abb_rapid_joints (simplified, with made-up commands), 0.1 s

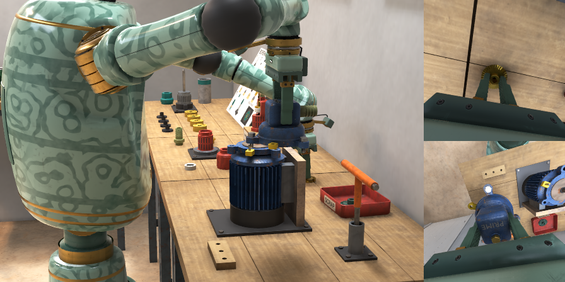R joints 125 54 -104 121 -107 109 -150, 402 -230 305, 0 0 -100, 1 100 0, 54. L joints 84 32 -104 54 111 -72 44, 611 305 22, 9 -1 -100, 0 -100 1, 21. Torso joints 322. Base. Camera 56 -1556 582, 15 96 -23, 99 -15 -1
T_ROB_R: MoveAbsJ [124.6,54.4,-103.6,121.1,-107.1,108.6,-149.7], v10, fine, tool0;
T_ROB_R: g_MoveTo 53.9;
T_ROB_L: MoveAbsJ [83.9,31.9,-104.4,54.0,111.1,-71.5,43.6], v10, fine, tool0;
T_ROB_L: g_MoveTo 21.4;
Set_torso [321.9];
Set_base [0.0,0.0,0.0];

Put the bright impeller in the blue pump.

T_ROB_R: MoveAbsJ [125.1,54.3,-103.4,121.2,-106.9,109.1,-149.9], v30, fine, tool0;
T_ROB_R: g_MoveTo 43.8;
T_ROB_L: MoveAbsJ [85.7,33.4,-104.4,57.0,111.4,-73.1,45.5], v150, fine, tool0;
T_ROB_L: g_MoveTo 0.0;
Set_base [-0.1,0.0,0.0];
